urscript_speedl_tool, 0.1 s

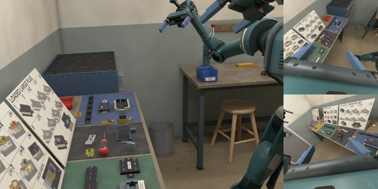R 136 156 1457, -44 39 -81, -82 20 54, 110. L 209 83 826, -52 58 63, 85 29 43, 110. Base. Camera 554, -1 31 95, 100 4 0

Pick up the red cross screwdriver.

speedl(in_tool([0.000, 0.000, 0.000, 0.00, 0.00, 0.00]), a=5) # right
rq_move(0) # right
speedl(in_tool([0.000, 0.000, 0.000, 0.00, 0.00, 0.00]), a=5) # left
rq_move(0) # left
set_base([0.024, -0.011, 0.00])
